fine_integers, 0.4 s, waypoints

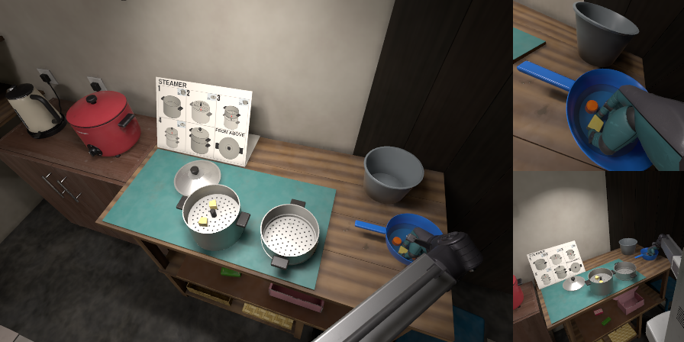R 862 -164 23, -25 22 -94, 95 23 -20, 5, tips 15 30 121, 15 66 123, 6 34 83, -8 31 75, -18 32 67. Base. Camera 319 -100 889, 46 45 -77, 63 -77 -7
86207,-16401,2348,-17636,-21804,-188,478,1501,3018,12128,1526,6551,12255,636,3441,8330,-843,3077,7514,-1768,3154,6679,0,0,0

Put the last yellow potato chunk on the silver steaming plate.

86157,-16102,6339,-17680,-21869,-238,0,1673,4369,11726,1726,5052,11957,640,3250,7725,-831,2917,6934,-1612,3031,6028,32,19,1
